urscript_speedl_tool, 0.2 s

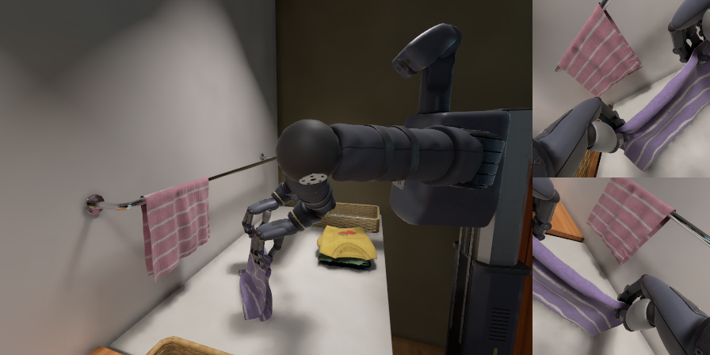R -52 353 874, -27 96 -5, -94 -27 -22, 0, tips 15 44 122, 21 57 125, 4 56 125, -12 52 121, -27 55 109. L -17 347 673, -27 96 -4, 96 26 -4, 0, tips 16 -40 125, 20 -54 126, 4 -49 125, -12 -45 121, -27 -48 109. Base. Camera 492, 0 18 98, 100 3 0

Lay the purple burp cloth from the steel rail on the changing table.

speedl(in_tool([0.007, -0.103, 0.045, -0.02, -0.01, 0.00]), a=5) # right
rq_move(255) # right
set_thumb([0.000, 0.000, 0.000]) # right
set_index([0.000, 0.000, 0.000]) # right
set_middle([0.000, 0.000, 0.000]) # right
set_ring([0.000, 0.000, 0.000]) # right
set_little([0.000, 0.000, 0.000]) # right
speedl(in_tool([0.020, 0.098, 0.042, 0.06, -0.01, 0.00]), a=5) # left
rq_move(255) # left
set_thumb([0.000, 0.000, 0.000]) # left
set_index([0.000, 0.000, 0.000]) # left
set_middle([0.000, 0.000, 0.000]) # left
set_ring([0.000, 0.000, 0.000]) # left
set_little([0.000, 0.000, 0.000]) # left
set_base([0.000, 0.000, 0.00])
